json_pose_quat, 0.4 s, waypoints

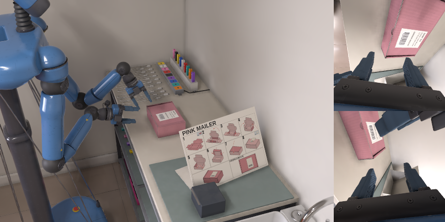R 449 -118 176, 96 -13 -26, 26 -3 97, 63. L 536 -40 180, 35 -30 -89, 92 -5 38, 65. Base. Camera -75 -1662 1238, 35 76 -54, 90 -43 -2
{"right": {"position": [0.449, -0.118, 0.176], "rotation": [0.458, 0.598, 0.522, 0.400], "gripper": 0.063}, "left": {"position": [0.536, -0.040, 0.180], "rotation": [0.233, 0.724, 0.648, 0.031], "gripper": 0.065}, "base": [0.000, 0.000, 0.000]}

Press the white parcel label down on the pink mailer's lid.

{"right": {"position": [0.444, -0.120, 0.175], "gripper": 0.070}, "left": {"position": [0.529, -0.038, 0.181], "rotation": [0.235, 0.726, 0.645, 0.031], "gripper": 0.070}}
